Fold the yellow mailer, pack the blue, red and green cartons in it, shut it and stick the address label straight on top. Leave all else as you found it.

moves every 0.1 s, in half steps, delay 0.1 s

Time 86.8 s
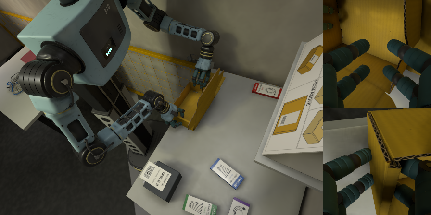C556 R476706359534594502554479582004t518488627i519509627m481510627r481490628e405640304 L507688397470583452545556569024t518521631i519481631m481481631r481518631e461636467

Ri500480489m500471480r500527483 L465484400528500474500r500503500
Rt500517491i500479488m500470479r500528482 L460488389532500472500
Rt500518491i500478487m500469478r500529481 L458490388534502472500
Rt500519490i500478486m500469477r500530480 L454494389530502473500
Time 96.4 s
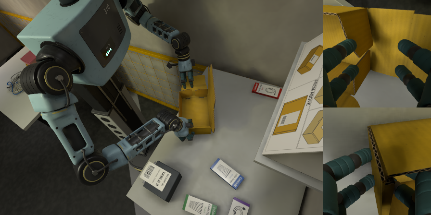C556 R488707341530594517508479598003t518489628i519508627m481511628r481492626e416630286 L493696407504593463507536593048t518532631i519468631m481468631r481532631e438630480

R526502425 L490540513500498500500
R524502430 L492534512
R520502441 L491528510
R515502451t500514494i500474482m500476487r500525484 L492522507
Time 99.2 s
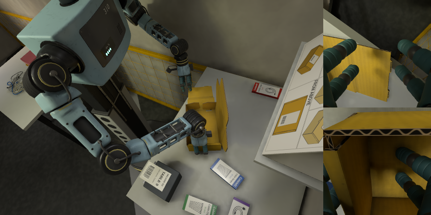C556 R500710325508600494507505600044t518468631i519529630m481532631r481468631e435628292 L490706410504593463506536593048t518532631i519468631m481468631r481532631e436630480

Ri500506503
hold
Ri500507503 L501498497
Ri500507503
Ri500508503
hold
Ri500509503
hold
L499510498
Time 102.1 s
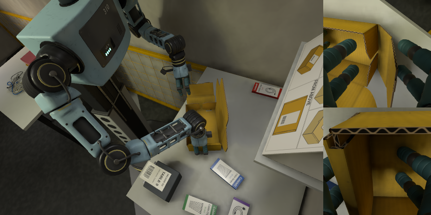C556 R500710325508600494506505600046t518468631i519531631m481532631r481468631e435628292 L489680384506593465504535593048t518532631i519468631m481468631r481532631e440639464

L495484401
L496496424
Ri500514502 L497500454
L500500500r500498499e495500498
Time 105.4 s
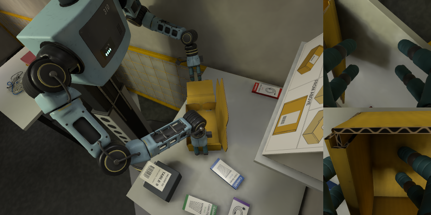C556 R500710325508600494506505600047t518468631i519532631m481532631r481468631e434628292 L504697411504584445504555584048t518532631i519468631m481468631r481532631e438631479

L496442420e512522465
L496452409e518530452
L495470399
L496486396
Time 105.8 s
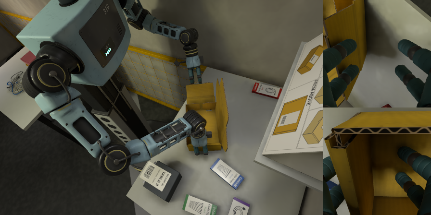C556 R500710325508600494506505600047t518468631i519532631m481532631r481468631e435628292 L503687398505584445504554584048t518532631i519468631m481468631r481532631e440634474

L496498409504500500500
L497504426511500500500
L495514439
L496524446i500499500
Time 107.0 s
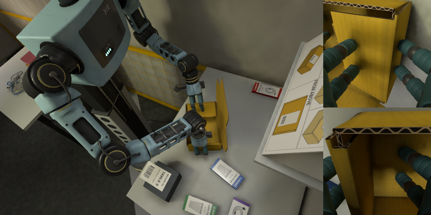C556 R500710325508600494506505600047t518468631i519532631m481532631r481468631e434628292 L502697370511591460504540592046t518531631i519469631m481469631r481531631e447643451

L498532501522494485500t500494499i500509499m500509499r500491499
L496532501520496486500t500495500i500508499
Ri500517500 L498530501516496487500t500496499i500505499m500503499r500496499
L497526503513498489500t500496499i500504499m500503499r500496499
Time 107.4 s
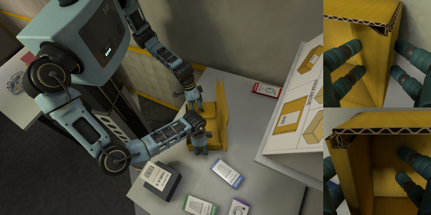C556 R500710325508600494506505600047t518468631i519532631m481532631r481468631e435628292 L502702371521594473504527596034t518526630i519476630m481478630r481524630e446643447

L498520505508498493500t500493499i500508499m500507499r500492499
Ri500516501 L499514509t500492499i500509498m500507498r500491498
L500506511t500492499i500510498m500508498r500490498
L500502511t500492499i500510498m500509498r500489497
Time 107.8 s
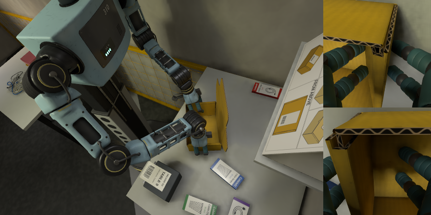C556 R500710324508600494506505600048t518468631i519533630m481532631r481468631e434628292 L502706372526594479505521598025t518522630i519481629m481482629r481520630e445644446

L500500511t500492498i500511497m500510497r500490497
L501498513i500513496m500512496r500490497e491498506
Ri500515502 Lt500492498i500514495m500514495r500489496
L501498508i500515495m500515494r500488496
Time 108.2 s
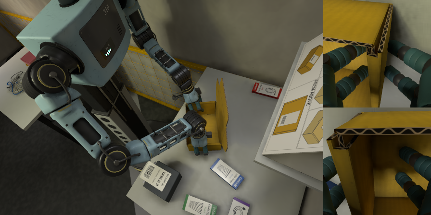C556 R500710324508600495506505600049t518468631i519534630m481532631r481468631e434628292 L502706373526594479505521598020t518518629i519482630m481483629r481516629e445643447

L500498506t500491497i500516494m500516493r500487495
Ri500512502 Li500517494m500517493r500486495
Ri500511502 Lt500490496i500518493m500518492r500485494
Ri500510502 Lt500489496i500519492m500519491r500484493
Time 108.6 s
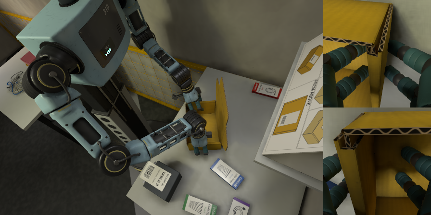C556 R500710325508600495506505600051t518468631i519536631m481532631r481468631e434628292 L502705373526594479504521598019t518518630i519483630m481484629r481516629e444643447

Ri500509502 Lt500488495i500520491m500520490r500482492
Li500522490m500521490r500481492
Ri500508502 Lt500487495i500523489m500522489r500480491
Ri500508502 Lt500486494m500523488r500480490
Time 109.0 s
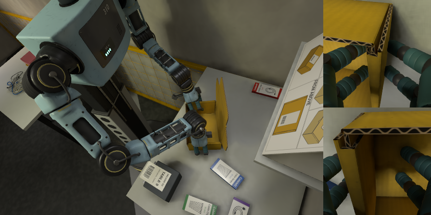C556 R500710325508600495506505600050t518468631i519535631m481532631r481468631e434628292 L502705373526594479504521598018t518517629i519483630m481484629r481515629e444643448

Ri500507502 Li500525488m500525487r500479490
Lt500485494i500526487m500526486r500478489
Ri500507502 L501498504498500501500t500484493i500527486m500527485r500477488
Ri500506502 L500498504492500501500i500527485r500475487
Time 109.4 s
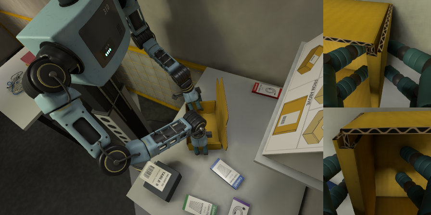C556 R500710325508600495506504600050t518468631i519534632m481532631r481468631e434628292 L502705373526594479504521598018t518517629i519484630m481485629r481515629e444643448

Ri500506501 L500496506483500500500t500483493i500528485m500528484
Ri500505501 L500496506475500501500t500482492r500474486
L500494504470500501500t500481492i500520490m500525485r500473485
L500494504477500501500t500480491i500520489m500527484r500472484
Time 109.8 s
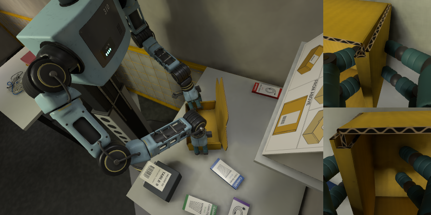C556 R500710325508600495506504600049t518468631i519533631m481532631r481468631e434628292 L502706374526592472504528596005t518514628i519493626m481491627r481511628e443643451

Li500522487m500529481
Ri500505502 Lt500480490i500524484m500532478r500473483
L499498498500498500500t500479490i500526483m500533476r500472482
L501498497508498499500i500527482m500534475
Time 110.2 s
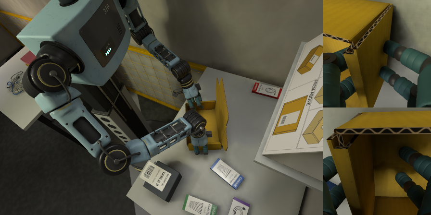C556 R500709325508600495506505600048t518468631i519533631m481532631r481468631e434628292 L502705375525589463505537593005t518513628i519492628m481489628r481509628e442642455

L500498496517498500500t500478489m500535474r500471481
Ri500504502 L500496494525500499500t500477488i500528481m500535473r500470479
L500496494525500499500i500528480m500535472r500468478
L500498494519500499500t500476487i500529479m500535471r500467477
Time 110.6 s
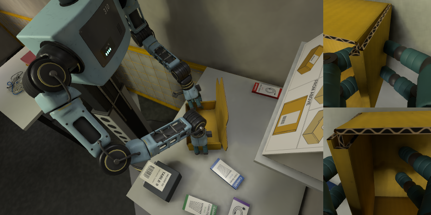C556 R500710325508600495506505600048t518468631i519533631m481532631r481468631e435628292 L502705374526592471505529596004t518513628i519493628m481490628r481510628e443643451

hold
hold
Li500528480m500534473r500466475
hold
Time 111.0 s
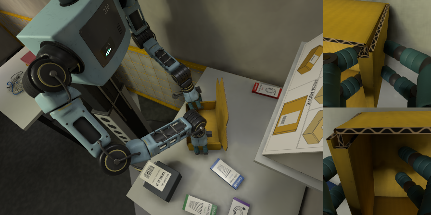C556 R501710325508600495506505600047t518468631i519532631m481532631r481468631e435628292 L502706374526594479505520598004t518513628i519493627m481491627r481510629e444643448

R496512495t500505500i500497501m500495500r500505500
R496500495i500495500 L499500498
R496482495t500505500m500495500r500505500 L500502500
R497454497t500505500i500495500m500495500r500505500 L500504504
R498424501i500494500m500495500r500505500 L498506507
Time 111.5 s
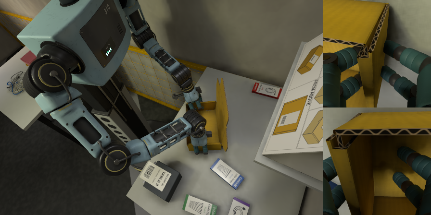C556 R500709325508600494507506600040t518473631i519530631m481528631r481472631e434628291 L502706374526594479505521598003t518512628i519493627m481491627r481510629e444643448

R497400503t500501500i500498500m500499500r500501500 L497504508
R500394506500500500500t500508498i500487497m500488497r500512497
R513416533507500502500t500501500i500498500m500499500r500501500
R528450564518498502500i500499500r500501500
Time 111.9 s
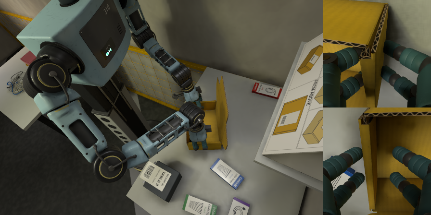C556 R500694325509599493507506600030t518477631i519524631m481523631r481476631e433625286 L502706374526594479505521598003t518512628i519493627m481491627r481510629e444643448

R540474592527496502500r500497501 L499504503
R545482603529496503500
R546484606531496503500
R543486608529496502500
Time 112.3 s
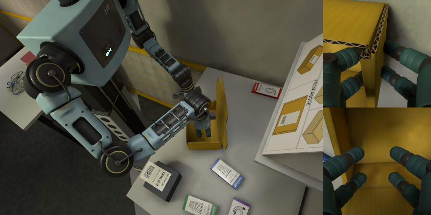C556 R506687338507600506505494600029t518477631i519523631m481523631r481478631e439625292 L502706374526594479505521598003t518512628i519493627m481491627r481510629e444643448

R533494610522498500500
R522504610513498499500
R512518596506500500500 Li500528481m500534472
R507526572
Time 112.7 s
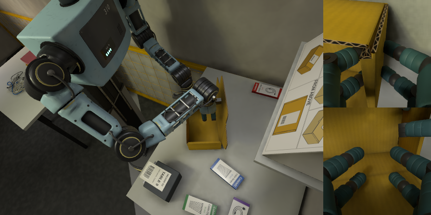C556 R512686357506598519504480598029t518477631i519523631m481523631r481477631e447627303 L502706374526594479505521598003t518512628i519493627m481491627r481510629e444643448

R502522542
hold
hold
hold
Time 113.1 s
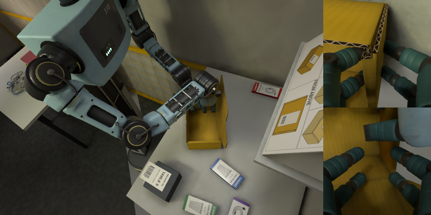C556 R514690367506598520504479598029t518477631i519523631m481523631r481477631e449628310 L502706375526594479505521598003t518512628i519493627m481491627r481510629e444643448

hold
hold
R498510501 Lt501481490i500523486m500530477r500470479
R498520501499498498500 Lt501483492i500519490m500527481r500473483
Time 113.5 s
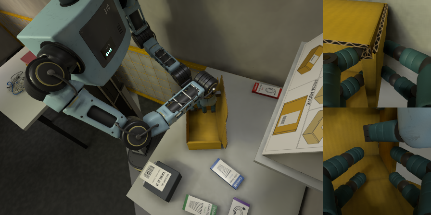C556 R513690367506598520504479598029t518477631i519523631m481523631r481477631e449628310 L502706375526594479505521598003t518512628i519493627m481491627r481510629e444643448

R498526501 Lt500485493i500517491m500525483r500475485
R498526501 Lt500486494i500515493m500524485r500477487
R498524501 Lt500487495i500513494m500523486r500479488
R500524500 Lm500522487
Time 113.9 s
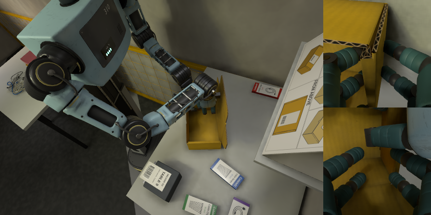C556 R513693367506598520503480598029t518477631i519523631m481523631r481477631e449628311 L502706375526594479505521598004t519512628i519492628m481491627r481510629e444643448

R500522500 Lt500488495i500512495r500480489
R500520500 Li500511495m500521487
R498514501 Lm500520488
R497510499i500502501 Li500510496r500480489
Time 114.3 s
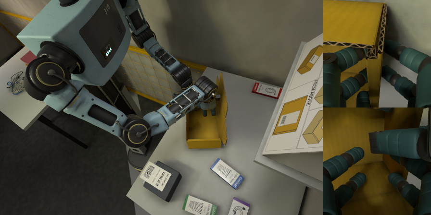C556 R514697367506598520503479598028t518477631i519522631m481522631r481477631e449629312 L502706375526594479505521598004t519513629i519492628m481491627r481511629e444643449

R497506499 Lt500489495
Lm500519489
Ri500503501
Rm500502501 Lt500492497i500507497m500515492r500485493
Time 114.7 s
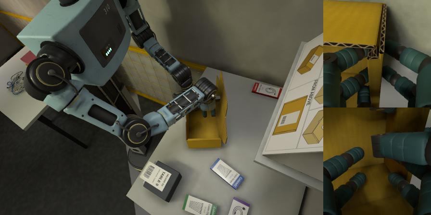C556 R513699366506598521503479598028t518477631i519522631m481522631r481477631e449629312 L502706375526594479505521598004t519513629i519492628m481491627r481511629e444643449

R498502501500500500500 Lt500497499i500503499m500505498r500495498
Lt500501500i500499500m500499500r500501500
Lt500503500i500497500m500497500r500503500
Ri500502500m500501500 Lt500505500i500495500m500495500r500504500
